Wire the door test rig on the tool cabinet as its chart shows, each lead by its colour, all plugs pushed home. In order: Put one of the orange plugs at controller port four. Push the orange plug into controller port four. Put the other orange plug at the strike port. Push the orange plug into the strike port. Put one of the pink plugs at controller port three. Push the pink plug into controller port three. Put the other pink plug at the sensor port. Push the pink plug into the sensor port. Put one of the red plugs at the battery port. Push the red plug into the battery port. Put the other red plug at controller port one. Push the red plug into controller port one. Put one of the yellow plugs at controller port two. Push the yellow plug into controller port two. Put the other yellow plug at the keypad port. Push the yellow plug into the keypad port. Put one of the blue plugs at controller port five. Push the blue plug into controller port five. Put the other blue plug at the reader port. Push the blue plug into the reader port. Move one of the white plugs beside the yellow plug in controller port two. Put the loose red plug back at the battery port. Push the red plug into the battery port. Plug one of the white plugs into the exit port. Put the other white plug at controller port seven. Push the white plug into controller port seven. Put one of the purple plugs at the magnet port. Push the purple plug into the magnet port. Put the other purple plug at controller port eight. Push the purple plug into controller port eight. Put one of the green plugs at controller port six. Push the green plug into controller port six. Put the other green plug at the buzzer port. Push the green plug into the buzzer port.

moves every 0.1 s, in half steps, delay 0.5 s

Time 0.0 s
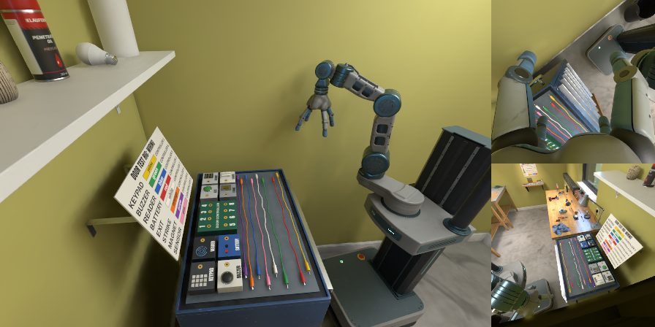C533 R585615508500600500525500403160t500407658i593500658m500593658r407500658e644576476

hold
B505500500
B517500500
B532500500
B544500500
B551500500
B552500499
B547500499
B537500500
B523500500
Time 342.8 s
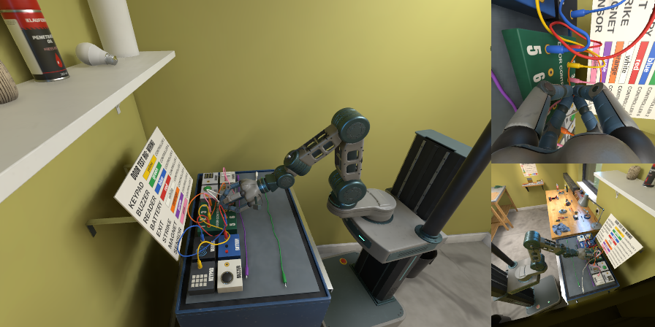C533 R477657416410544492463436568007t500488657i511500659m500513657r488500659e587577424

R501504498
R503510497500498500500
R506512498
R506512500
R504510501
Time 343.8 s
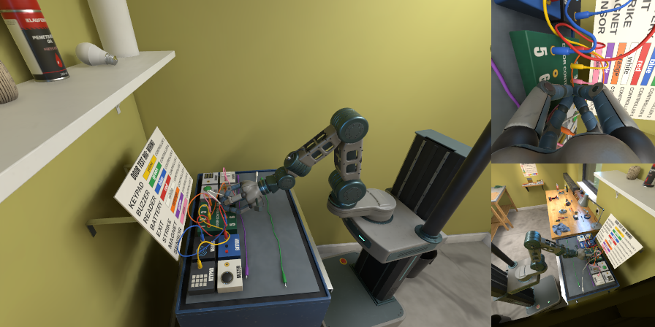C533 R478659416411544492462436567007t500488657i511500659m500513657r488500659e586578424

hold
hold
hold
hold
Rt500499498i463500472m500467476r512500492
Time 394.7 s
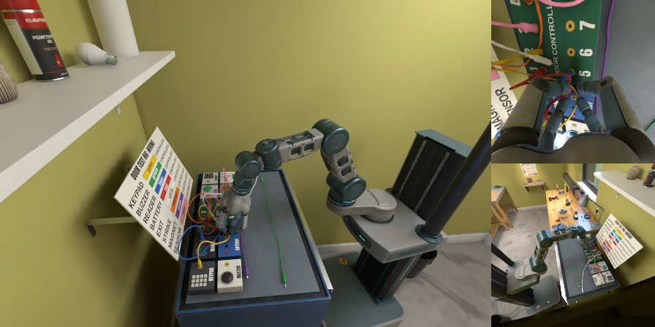C533 R483660389472596490574515434022t500480656i522500657m500522657r478500657e568585418

Rt500494502
Rr500500499
hold
Rt500494502
hold
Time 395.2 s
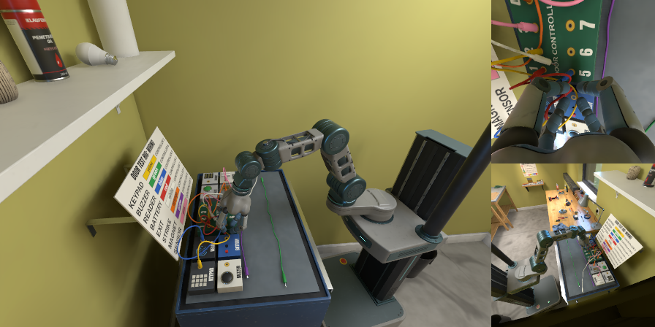C533 R483660388472596490574515434024t500479658i522500657m500522657r478500658e568585418

hold
hold
hold
hold
hold
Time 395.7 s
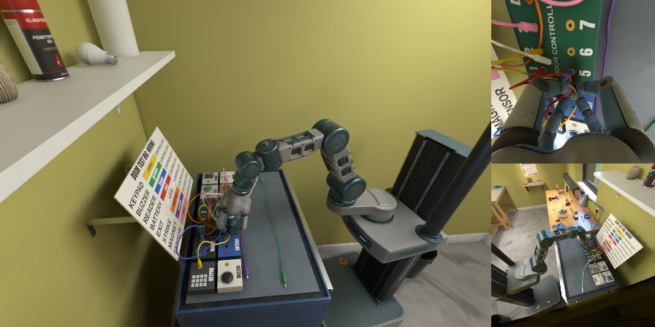C533 R483660388472596490574515434024t500478657i522500657m500522657r478500657e568585418

hold
hold
hold
hold
hold
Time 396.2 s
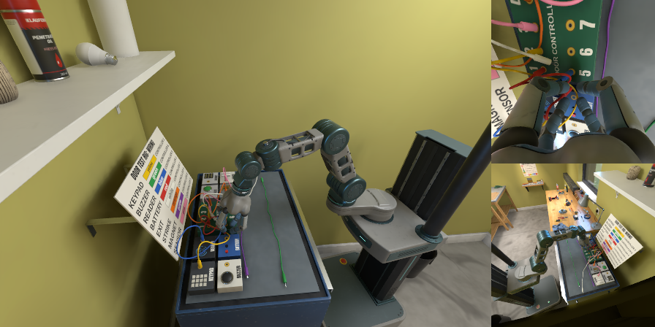C533 R483660388472596490574515434025t500478658i522500657m500522657r478500657e568585418

hold
hold
hold
hold
hold
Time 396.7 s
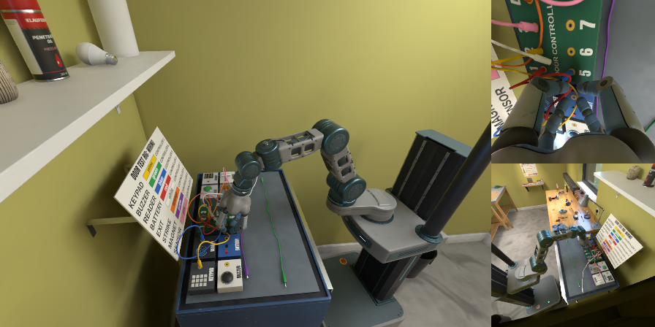C533 R483660388472596490574515435025t500478658i522500657m500522657r478500657e568585418

hold
hold
hold
Rt500496501
hold
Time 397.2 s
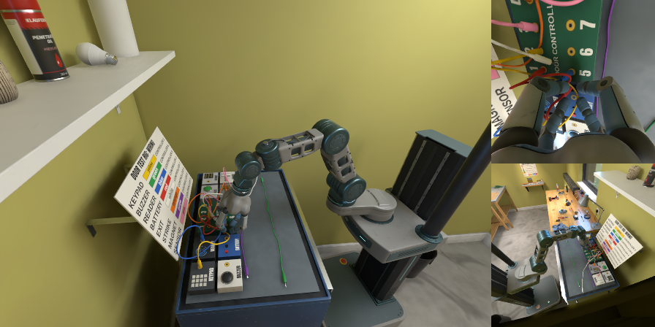C533 R483660388472596490574515435025t500477658i522500657m500522657r478500657e568585418

hold
Rt500496502
hold
hold
hold
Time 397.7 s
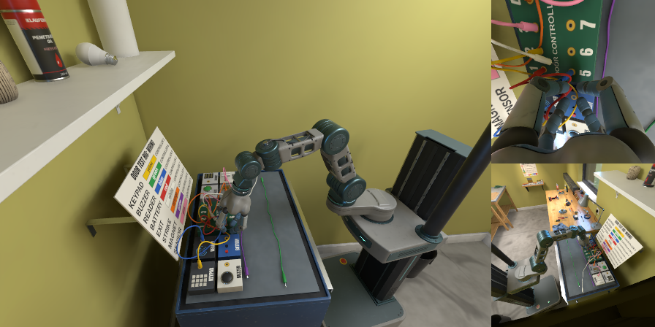C533 R483660388472596490574515435025t500478657i522500657m500522657r478500657e568585418

hold
hold
Rt500495502
hold
hold
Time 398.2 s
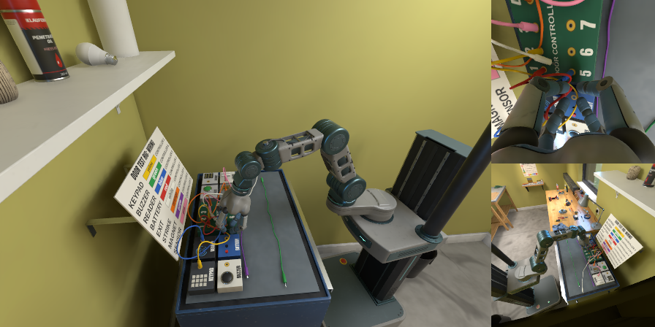C533 R483659388472596490574515435025t500478657i522500657m500522657r478500657e568585418

hold
hold
hold
hold
hold
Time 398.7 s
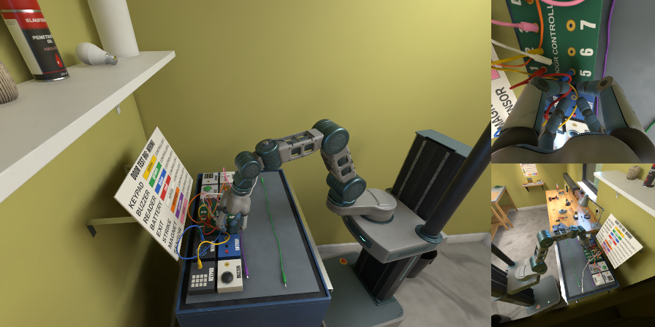C533 R483659388472596490574515435025t500478657i522500657m500522657r478500657e568585418

Rt500496502
hold
hold
Rt500496502
hold
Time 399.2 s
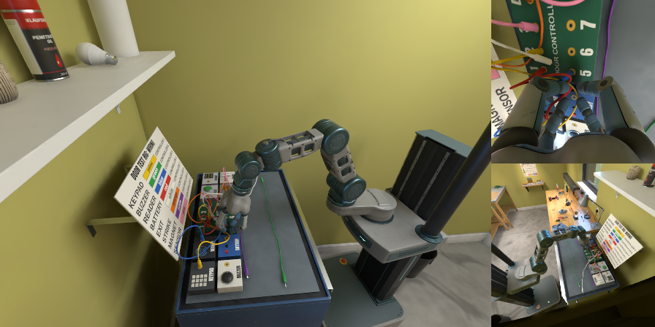C533 R483659388472596490574515435025t500478657i522500657m500522657r478500657e568585418

hold
Rt500496502
hold
hold
hold
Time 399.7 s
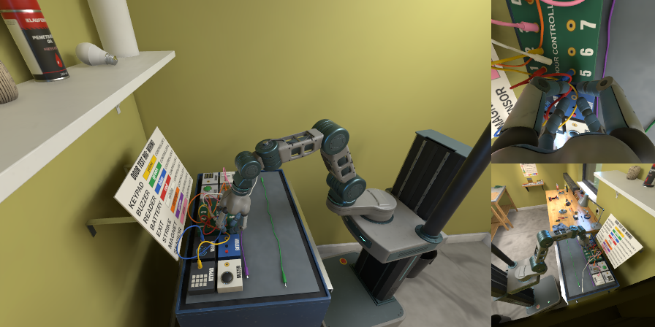C533 R483659388472596490574515435025t500478658i522500657m500522657r478500657e568585418

hold
hold
Rt500497501
hold
hold
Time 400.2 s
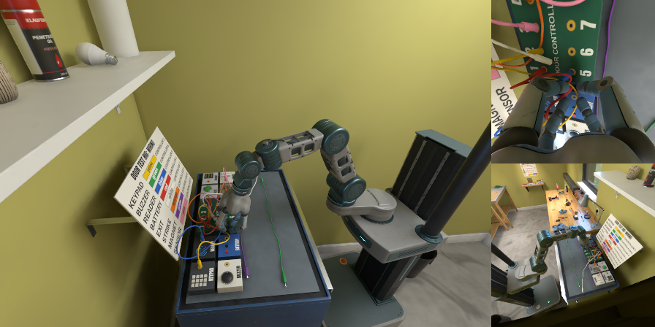C533 R483659388472596490574515435025t500478658i522500657m500522657r478500657e568585418

hold
hold
hold
hold
hold
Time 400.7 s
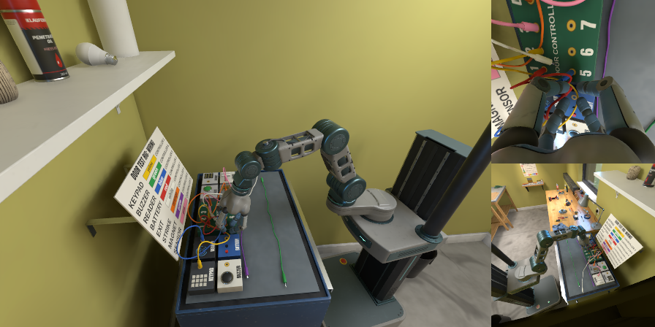C533 R483659388472596490574515435025t500478658i522500657m500522657r478500657e568585418

hold
hold
hold
hold
hold
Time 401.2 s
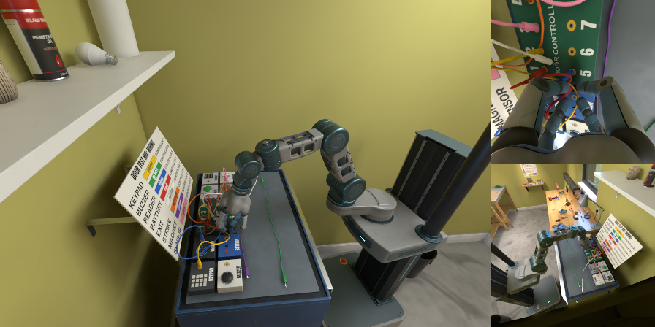C533 R483659388472596490574515435025t500478658i522500657m500522657r478500657e568585418

hold
hold
hold
hold
hold
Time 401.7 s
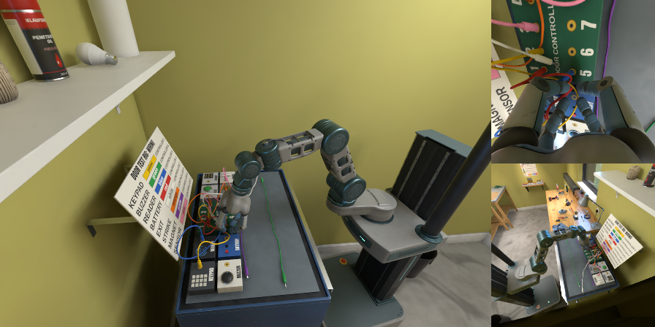C533 R483659388472596490574515435025t500478658i522500657m500522657r478500657e568585418

hold
hold
hold
hold
hold
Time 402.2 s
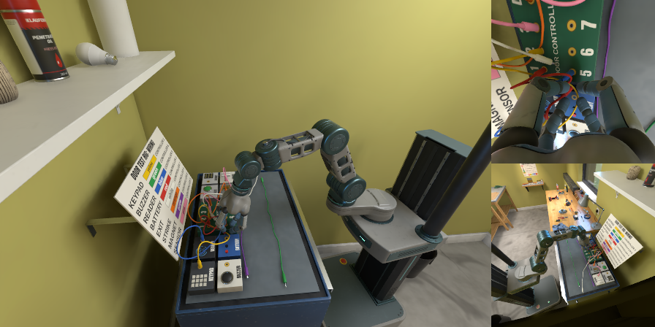C533 R483659388472596490574515435025t500478658i522500657m500522657r478500657e568585418

hold
Rt500496501
hold
hold
hold
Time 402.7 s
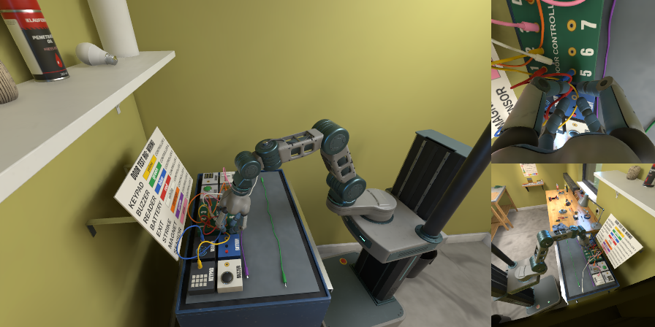C533 R483659388472596490574515435025t500478658i522500657m500522657r478500657e568585418

hold
R498510499
R500506500t500497501
R502500501
R504492501
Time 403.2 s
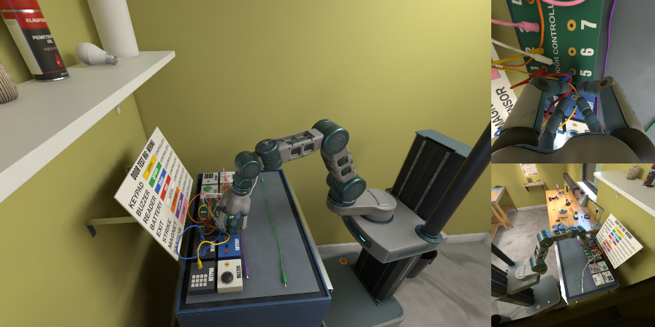C533 R483659388472596490574515435025t500478657i522500657m500522657r478500657e568585418

R502486501501500498500
R498480501504500499500
R491482498504500499500t500498501
R487488497504500499500t500499501
R483494499t500500501
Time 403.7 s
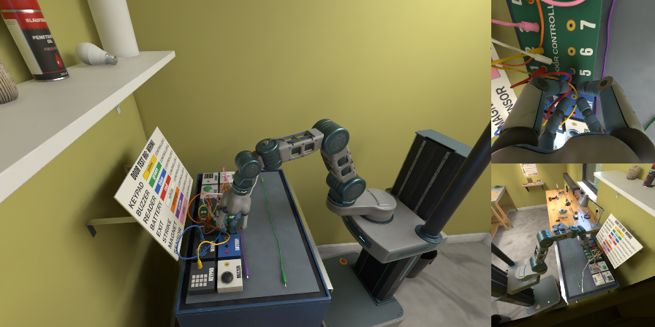C533 R484659388472596490574515435026t500477657i522500657m500522657r478500657e569584418

R483496499502500499500
R485496500502500499500t500501500
R487498499
hold
hold
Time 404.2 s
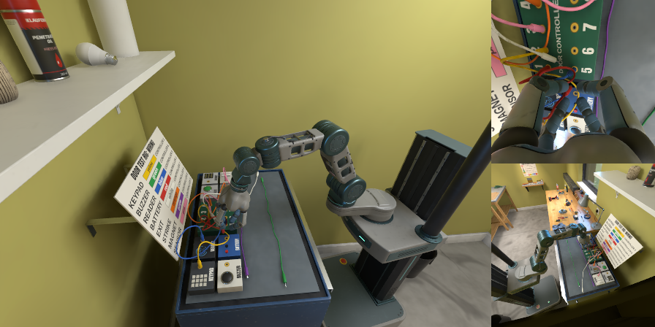C533 R483655388474596493575515435027t500476658i522500657m500522657r478500657e568585416

hold
Rt500498500
hold
Rt500497500
Rt500497501
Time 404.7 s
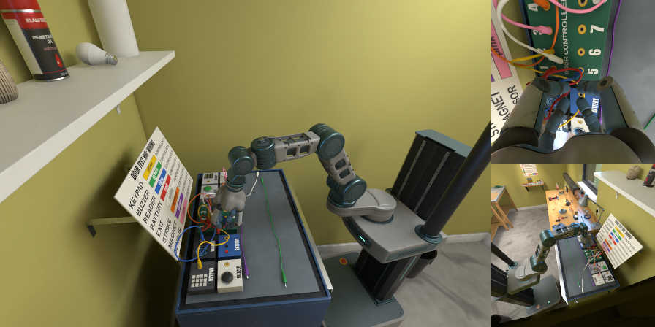C533 R480654389475597494574516435024t500479658i522500657m500522657r478500657e565587415

hold
hold
hold
hold
hold
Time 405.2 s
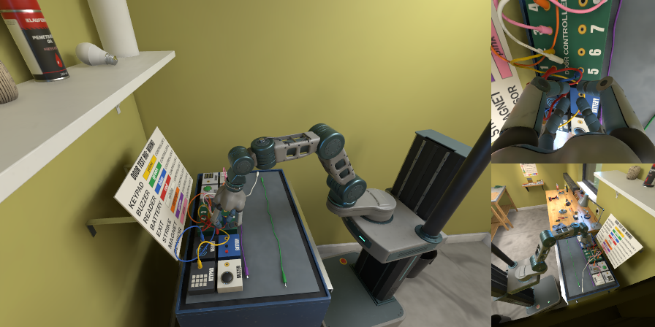C533 R480654389474596494574516435024t500479657i522500657m500522657r478500657e565587415

R499500498502500506500
R501502498502500514500
R503502495500500523500
R504502499499500527500
R504502499500500531500
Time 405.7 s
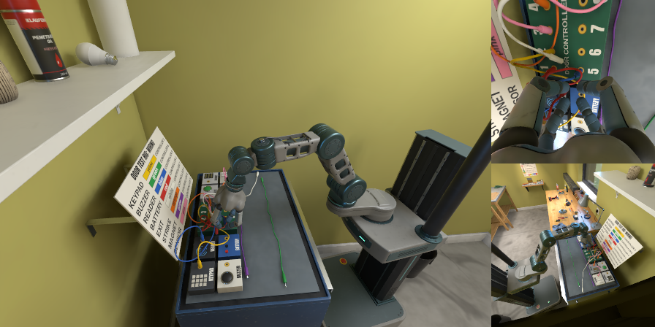C533 R480654388474596494574516435025t500478658i522500657m500522657r478500657e565587415

R503504497501500533500
R503504495500500531500
R501504498500500531500
R499504498500500531500t500499500
R501504496500500531500
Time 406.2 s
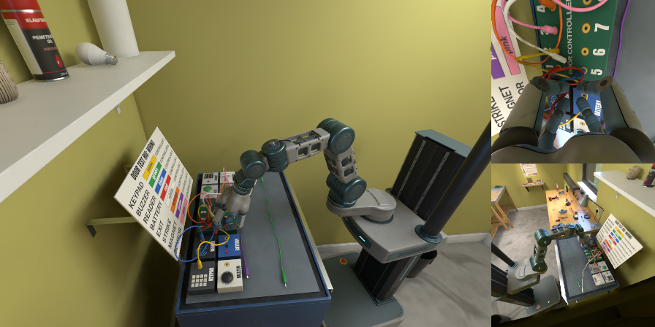C533 R480655388458591494570528435025t500477658i522500657m500522657r478500657e572583416

R499504496499500525500
R499502498499500519500
R500500500499500511500
hold
hold
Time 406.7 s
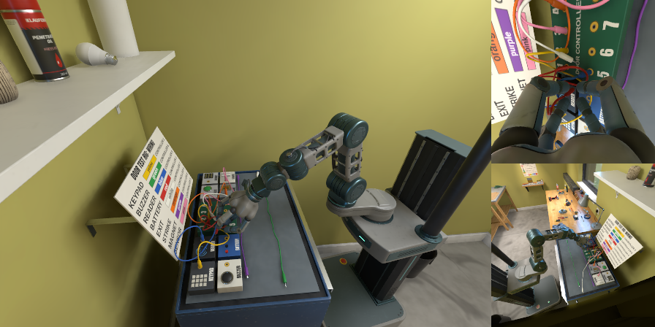C533 R480656388434575494559547434025t500478657i522500657m500522657r478500657e582579418

R498500501
Rt500500501
hold
hold
hold
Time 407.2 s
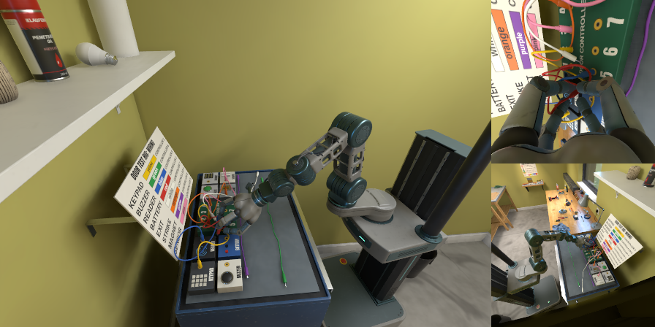C533 R479656387426567493553552433025t500477657i522500657m500522657r478500657e585578418

R497500497501500498500t500506500i496500500m500496500r504500500
R496498495
R494498493501500496500t500506499i496500500m500495500r504500500
R495498491t500506499i496500500m500495500r505500500
R496500493499498496500t500506499i496500500m500495500
